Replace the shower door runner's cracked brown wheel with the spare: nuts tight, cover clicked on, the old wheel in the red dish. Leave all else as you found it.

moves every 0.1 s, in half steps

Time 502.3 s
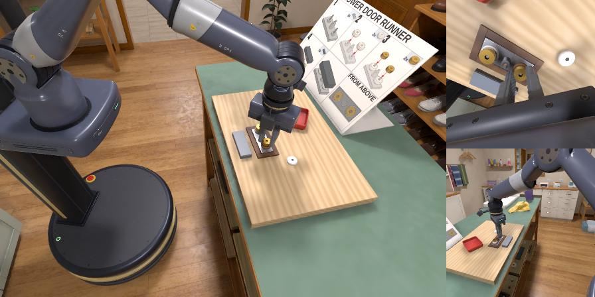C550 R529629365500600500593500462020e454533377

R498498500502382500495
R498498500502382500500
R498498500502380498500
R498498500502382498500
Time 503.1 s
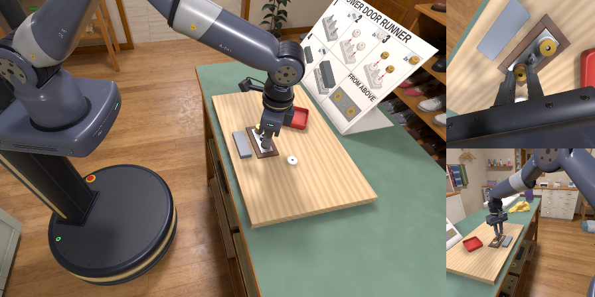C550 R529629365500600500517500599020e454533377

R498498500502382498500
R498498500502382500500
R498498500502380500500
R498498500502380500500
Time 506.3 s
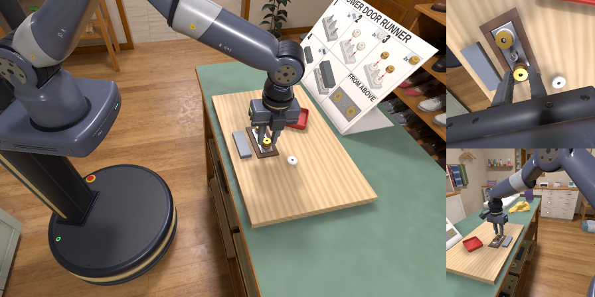C550 R529629365500600500600500501026e454533377

R498500500498620500500
R498500500498620500500
R498498500500618500500
R498498498500610500500
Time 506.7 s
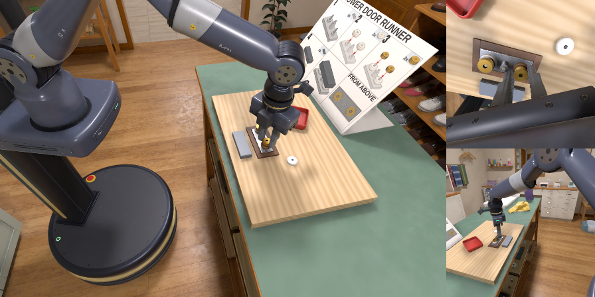C550 R529629365500600500563500423026e454533377

R498498498498568500500
hold
R498498500500502500500
hold
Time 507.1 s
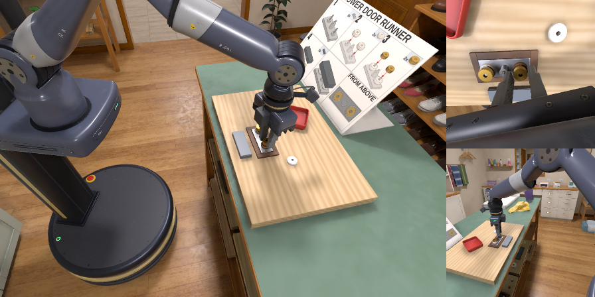C550 R529629364500600500547500412026e454533377

R498498500500492500489
R500498500500450500500
R500498500502406498500
R498500500502388498500
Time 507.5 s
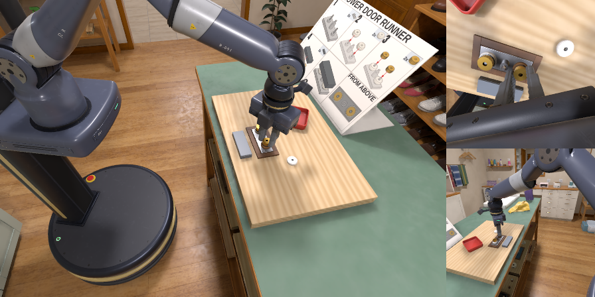C550 R529629365500600500582500443021e454533377

R498498500502382498500
R498498500502382500500
R498498500502380500500
R498498500502380500500
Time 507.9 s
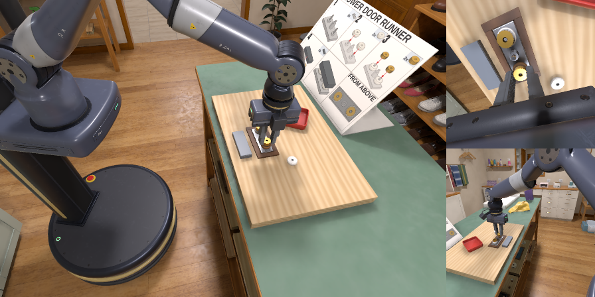C550 R529629365500600500596500527021e454533377

R498498500502380500500
R498498500502380498500
R498498500502380498500
R498498500502382500500
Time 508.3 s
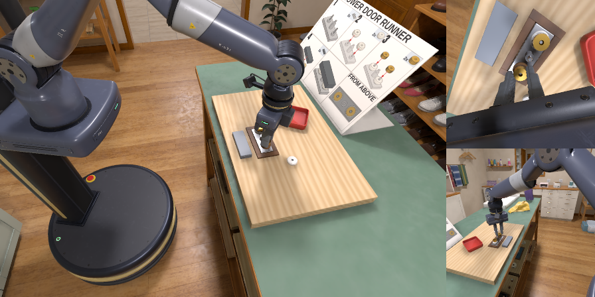C550 R529629365500600500538500592021e454532377

R498500500502384500500
R498500500502382500500
R498498498502382500500
R498498498502380500500
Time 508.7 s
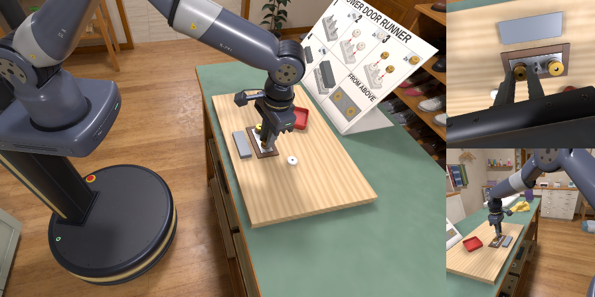C550 R529629365500600500453500588021e454533377

R498498498502382498500
R498498500502382498500
R498498500502382500500
R498498500502382500500
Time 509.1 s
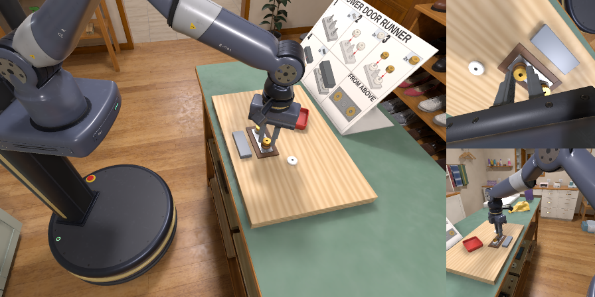C550 R529629365500600500402500518021e454533377

R498498500502380500500
R498498500502382498500
R498498500502380498500
R498498500502382500500
